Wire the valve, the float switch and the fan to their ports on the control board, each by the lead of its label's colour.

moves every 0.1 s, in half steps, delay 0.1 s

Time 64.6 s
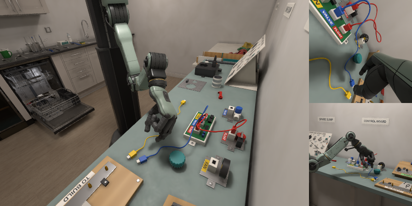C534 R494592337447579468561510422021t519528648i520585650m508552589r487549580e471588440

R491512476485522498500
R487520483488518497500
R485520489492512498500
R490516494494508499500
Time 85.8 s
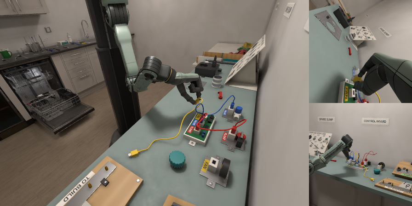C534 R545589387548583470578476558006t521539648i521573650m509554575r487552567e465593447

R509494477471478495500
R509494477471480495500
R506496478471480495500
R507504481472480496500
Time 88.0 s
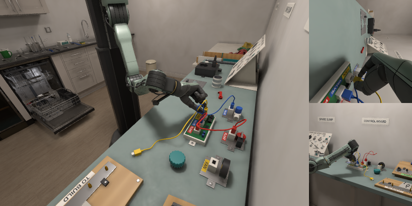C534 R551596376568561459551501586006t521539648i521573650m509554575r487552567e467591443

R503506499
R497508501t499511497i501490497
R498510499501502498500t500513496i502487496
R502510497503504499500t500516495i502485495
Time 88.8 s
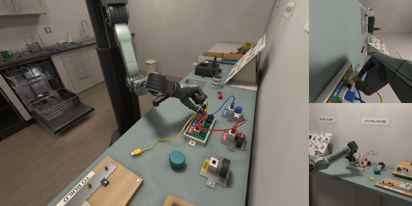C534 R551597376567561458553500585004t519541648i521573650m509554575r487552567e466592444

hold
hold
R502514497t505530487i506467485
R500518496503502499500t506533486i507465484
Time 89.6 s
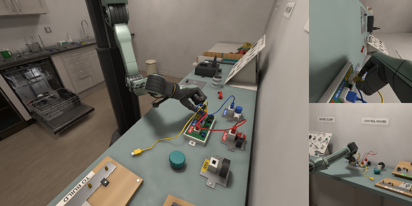C534 R550599376568560459553497585003t518542647i521574650m509554575r487552567e465592445

R501526494
R503530495
R503530495
hold
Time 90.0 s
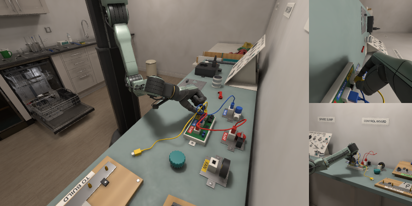C534 R550600376569560459553497585003t516542647i521574650m509554575r487552567e465592445

hold
hold
R505518496t506526490i505470488
R504508498t505519494i504477492
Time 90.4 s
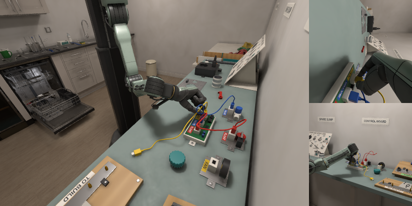C534 R550600376569560459553497584003t516542647i521574650m509554575r487552567e465592445

R504502500t504513496i501483494
R503498502t503510497i497486495
R504496500500500500500t503508498i500489497
R503496499t503507498i501491497
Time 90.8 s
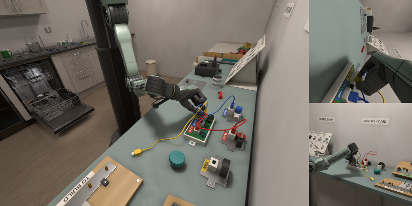C534 R550599376568561459554497584004t517541648i522574650m508554575r487552567e465592445

Rt502506499i501492498
Rt502505499i501493498
Rt501504499i500495499
Rt500502500i500498500
R503504499t499500500i500501500
hold
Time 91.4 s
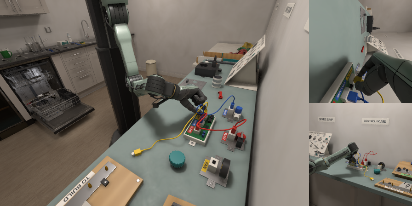C534 R551599376568561459554497584007t518539648i521575650m508554575r487552567e465592445

Rt500499499
Ri500501500
Rt500497500i499503500
Rt501492501i499507500m500499504r500498504
Rt501490501i499507500m500498508r500497507
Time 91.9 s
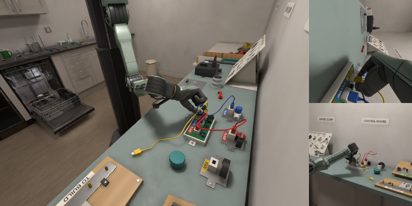C534 R551599376568561459554497584010t518537648i521578650m508554575r487552567e466592445

Rt501493501i499505500m500499510r500497509
Rt501497500m499499508r500499507
R498500499t501497500m499500506r500500505
R494498499502502501500m500500503r500500503
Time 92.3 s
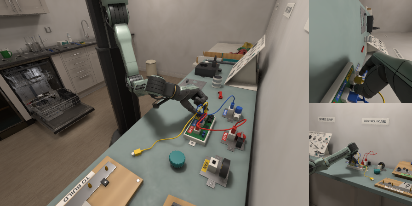C534 R551599376568561459554497584019t519530649i520584650m508552586r487549577e466592445

R487494499502504504500m500501502
R478490499504510509500t500496501r500500501
R466484499506516513500
R457482498509522517500m500500501
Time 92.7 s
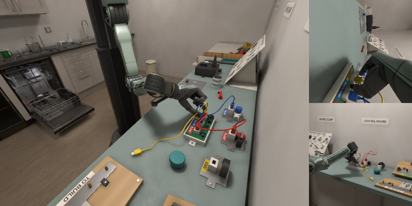C534 R546597376561566456560498580021t520528649i520584650m508552589r487549579e464593446

R453482501511524518500
R456486504511528520500t500501500
R463492508511530520500
R472500512510530519500
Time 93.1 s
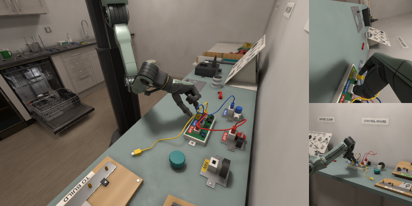C534 R535595377541577452575501566022t520527649i520584650m508552589r487549579e464594447

R476506514510530519500
R479508513509532517500
R481508510507534516500
R478506506507534516500
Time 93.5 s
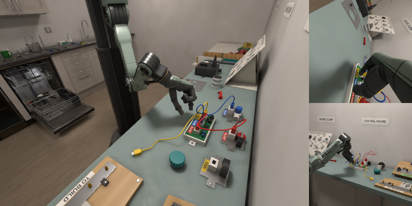C534 R529597379518585450589508546021t520528649i520584650m508552589r487549579e464595451

R477504503505534515500
R476504498505536512500
R475504495505536512500
R475500492503536511500
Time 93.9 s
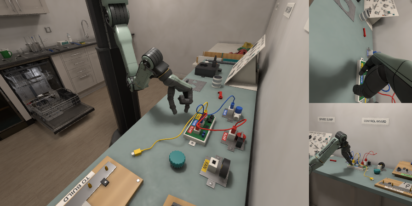C534 R523598379496587452596516521021t520528649i520584650m508552589r487549579e466596453

R475498488501536510500
R474498485499536509500
R473498479498536508500
R472496477496538507500
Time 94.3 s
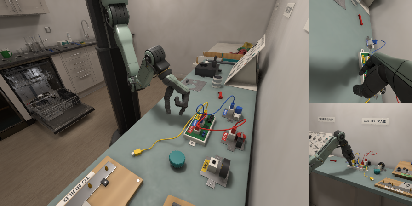C534 R516598376477587456597522494021t520528649i520584650m508552589r487549579e467596453

R471496474497538505500
R473494471495536504500
R472494468493536505500
R472492465493536505500
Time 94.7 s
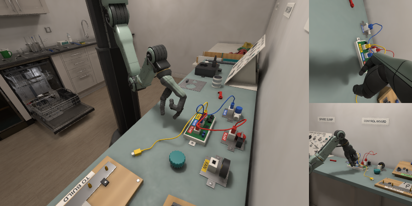C534 R510596370464585461592525469021t520528649i520584650m508552589r487549579e469595452

R470492460492536502500
R471490455490536501500
R471490455488536500500
R470490452486536501500
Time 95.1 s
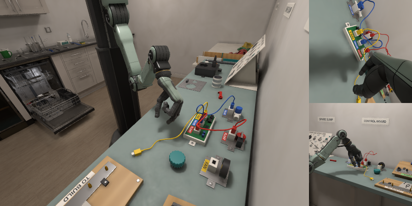C534 R502594360452582468577523440021t520528649i520584650m508552589r487549579e470593449

R473488447486536501500
R472488444485534498500
R470490443485532498500
R468494447482532499500
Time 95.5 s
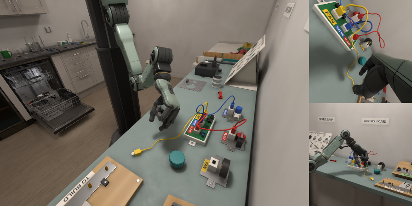C534 R495592348445579474558515420021t520528649i520584650m508552589r487549579e472590444

R469504454482530499500
R470514464483526497500
R471520474485522498500
R477522484489514498500
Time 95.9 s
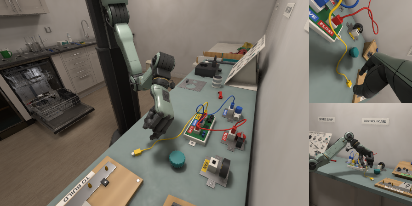C534 R489593341441577477542505409021t520528649i520584650m508552589r487549579e471590444

R483518493493508500500
R491512499496506500500
R497506501
hold
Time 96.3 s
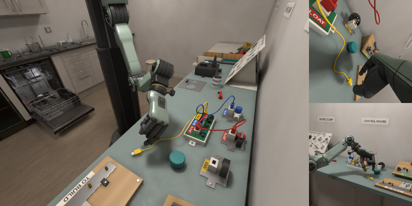C534 R486596339440577477536500407021t520528649i520584650m508552589r487549579e470591445

hold
hold
R498506496500498500500
R492514493
R484526488500498500500
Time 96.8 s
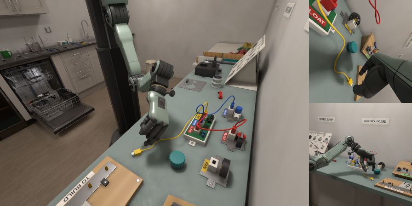C534 R485598339440577477537500407021t520528649i520584650m508552589r487549579e469591445

R480536483
R480538486499496502500
R487534490
R491528495
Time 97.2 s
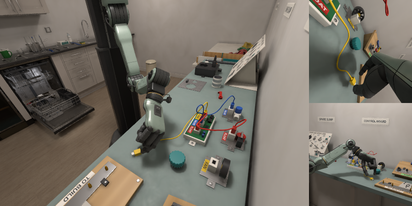C534 R482606336440576475538500408021t520528649i520584650m508552589r487549579e466593447

R495522497
R497516501
R498510499
R500506500
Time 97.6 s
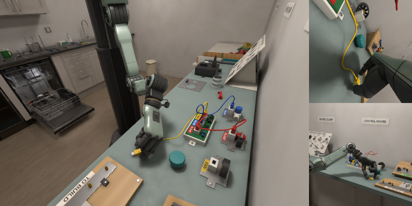C534 R481609335440576475538500408021t520528649i520584650m508552589r487549579e465594448

R500502500
hold
hold
Rt499505500i500495500
Rt500509500i501492500
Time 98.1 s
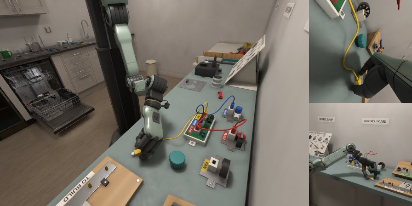C534 R481610335440576475539500408018t520530649i520582650m508552589r487549579e465594448

Rt500511500i501489500
Rt500506500i501494500
Rt500505500i501494500
Rt500505498i501495498
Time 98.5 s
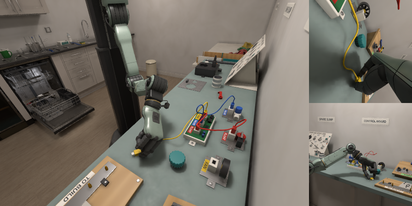C534 R481610335440576475539500408007t520537649i521575651m508552589r487549579e465594448

Rt501514495i502486495m500500497r500500498
Rt502523492i503478492m500500496r500500496
hold
Rt501514496i502486496m500500496r500500497
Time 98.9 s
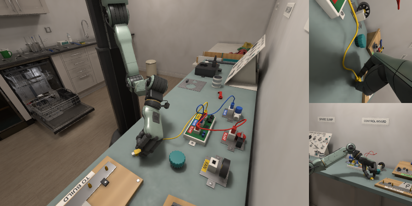C534 R481610335440576475539500408004t519539648i521572650m508552586r487549576e465594448

Rt502510497i502490497m500500496r500500497
Rm500500496r500500497
Rm500500496r500501497
R500496500501500498500m500500496r500501497
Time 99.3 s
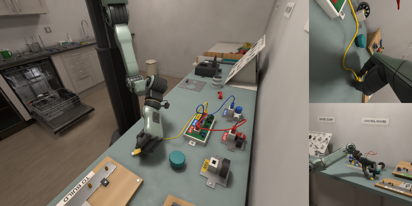C534 R481610335440576475539500408005t520539648i522573650m508553581r487549572e465594448

R500490500499502497500
R500478500499502495500t501511497m500500497r500501497
R500466500500502493500
R503458499500506488500m500501498r500501498
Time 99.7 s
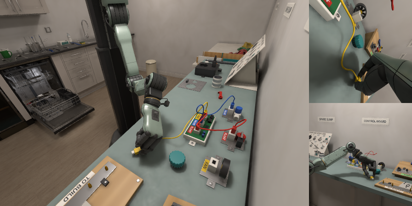C534 R481604335444579476537498407005t520539648i522573650m508553577r487551569e466593447

R508458498498508483500
R515462495499510478500
R523472492499512474500
R528480491498514471500
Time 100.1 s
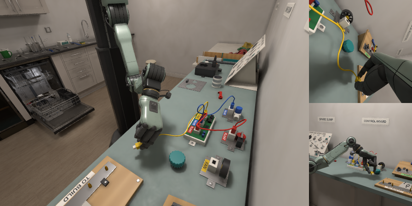C534 R486597334457588479528491404005t520539648i522573650m508554576r487551568e467591443

R531486490498516468500
R533488491497516466500
R533488491496514467500
R533490491496514467500t502511497r500501499
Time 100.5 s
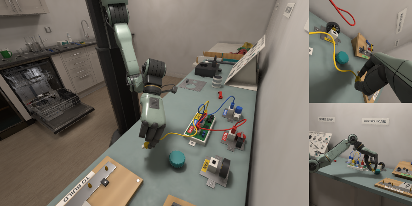C534 R494595332477595480514483402005t520539648i522573650m508554576r487551568e468589440

R535490492497514466500
R535490492499514467500t502512496i501488496
R533490491498514468500t502511497i501490497
R533490491496516467500
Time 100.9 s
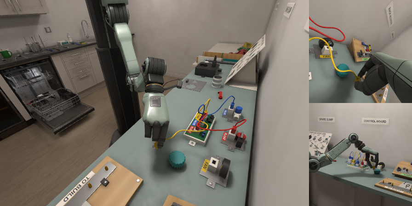C534 R502593330499598480498480402005t520539648i521572650m508554576r487552567e469588438

R535492492497516466500
R535492492497514466500t502512497i502489497
R533492491496514467500t502511497i502490497
R532492493498514468500
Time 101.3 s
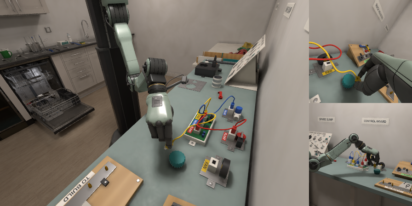C534 R511591328521595477481480404005t520539648i522573650m508554576r487552567e469588439

R534492494499514467500
R534492494496514467500
R534492494496516467500
R534494494497516466500
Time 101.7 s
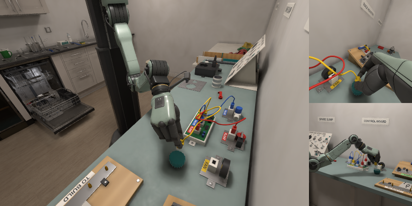C534 R519589327541586471466485407005t520539648i522573650m508554576r487552567e469588440

R535494492497514466500
R535496492498514468500t502513496i501487495
R534496494497514470500t502511497i501489496
R531502495497514470500i501490497
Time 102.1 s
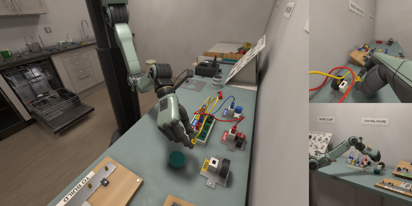C534 R526588325556575465455492411005t521539648i521572650m508554576r487552567e470589441

R529510494497512473500
R523518492498508480500t501511497
R516522493499506486500
R510520494499504490500
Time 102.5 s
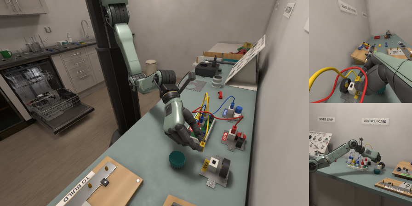C534 R532592323565565460447499415005t520539648i521573650m508554576r487552567e471590443

R506514497499504495500
R503510499499502497500
hold
hold
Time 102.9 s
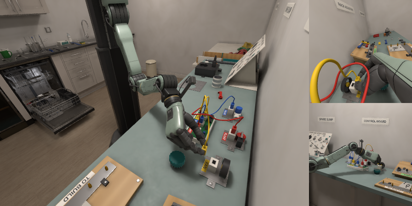C534 R533593323566563458447500416005t520539648i521573650m508554576r487552567e471591444

R500500500
hold
R506500497501500503500
R514498492502500504500
R522498485505498507500
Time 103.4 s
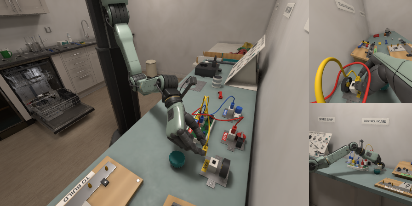C534 R535593321564565459447500415005t520539648i521573650m508554576r487552567e472589443

R532500477506498510500
R531502479504498509500t500512496i502488496
R522504485501500505500
R510506494501500503500t501511497i502489497
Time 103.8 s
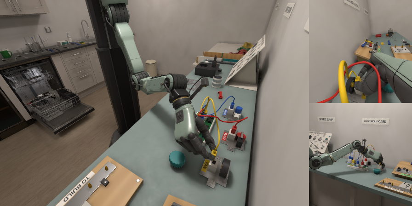C534 R540594317561570462448499415005t519539648i521573650m508554576r487552567e477585437

R502510501t501511497
R500510500
R504508498
R504506498
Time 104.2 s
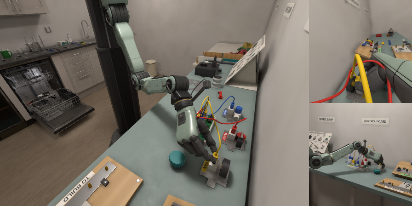C534 R541596317561570462448499415005t520539648i522573650m508554576r487552567e477584437

R500508500t501513497i502486496
R497512501t501516496i502484495
R499514502t502518494i503481493
R502518501499500502500t501521493i503479492
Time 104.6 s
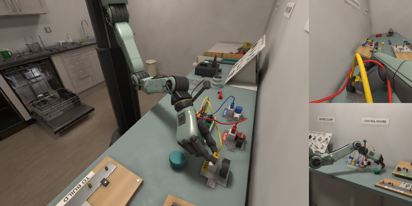C534 R541596317561569461448498415004t521539648i522572650m508554576r487552567e477585437

R502520501t502524492i504476491
R502520501t502525491i504475490
hold
hold
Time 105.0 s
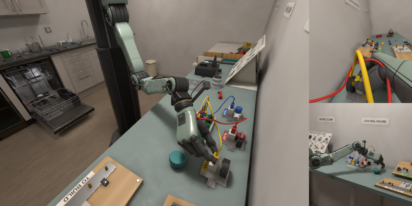C534 R541596317561569461448497415004t521540648i522572650m508554576r487552567e477585438

R502510501
R502502501
R503494499
R500488500
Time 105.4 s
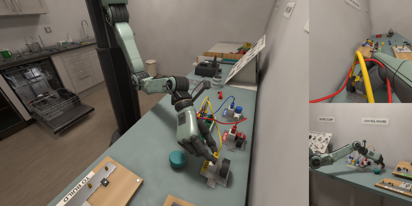C534 R541596318561570461448498415004t520540648i522572650m508554576r487552567e477585438

R500488500t502522493i503478492m500501499
Rt501514496i502485495
Rt501511497i501489496
hold
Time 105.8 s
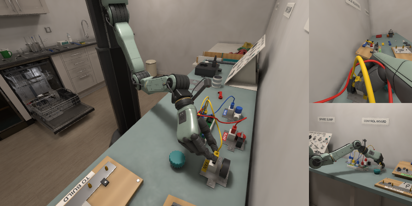C534 R541594318560570461448498415005t519539648i521573650m508555575r487552567e477584437

hold
R494498503i502488497
R489498507
R482498511500500496500
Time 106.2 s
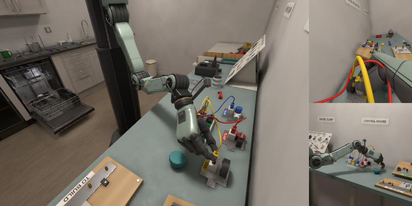C534 R539594319561569461448498415005t519539648i521573650m508555575r487552567e477585438

R477498512
R476498514499500495500
R476496514499500495500
R480498511500500496500
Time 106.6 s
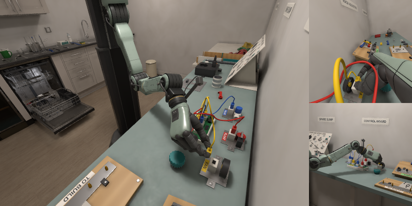C534 R534593321564567461448500415005t519539648i521573650m508555575r487552567e473588441

R487498506
R494502503
hold
hold
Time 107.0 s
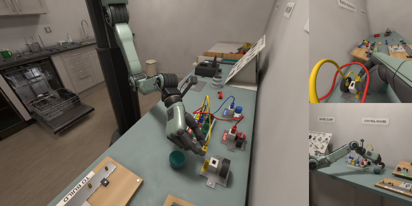C534 R533593322564566461448500415005t519539648i521573650m508555575r487552567e471589442

R500498500
hold
hold
R509500496499502497500
R518502489500504496500
